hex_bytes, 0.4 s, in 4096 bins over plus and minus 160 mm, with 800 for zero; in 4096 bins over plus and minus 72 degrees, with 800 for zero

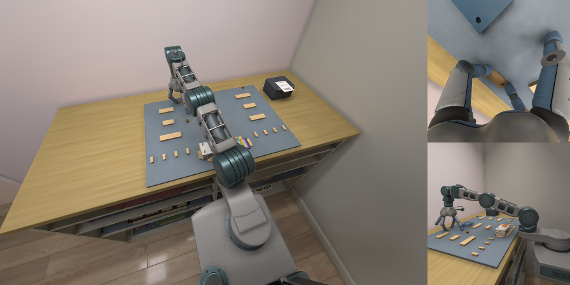R -191 560 739, -5 99 10, -92 -1 -40, 43, tips 0 -30 157, 111 0 148, 0 32 157, -113 0 147. Base. Head -17 53. Camera 1547, 0 80 60, 100 0 0

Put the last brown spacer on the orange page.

8FF7F97E07FD878803D328008008008008008008008008007EC8007EA800800800800800
